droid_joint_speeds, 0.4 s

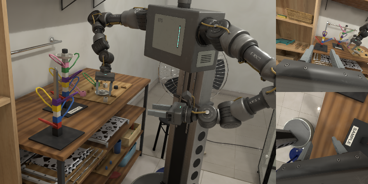R joints 72 75 -123 137 -28 -34 -118, 290 -321 125, 22 29 -93, 89 -45 7, 64. L joints 40 77 -103 128 32 14 -137, 380 235 267, 57 -82 -8, -82 -57 0, 54. Torso joints 827. Base. Camera 1026 981 703, -57 -75 -35, -81 58 8

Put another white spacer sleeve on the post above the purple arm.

[-0.70, 0.56, -0.30, -0.32, 1.43, 0.69, -0.79, 0.66, 0.00, 0.00, 0.00, 0.00, 0.00, 0.00, 0.00, 0.51, 0.000, 0.000, 0.000, 0.000]
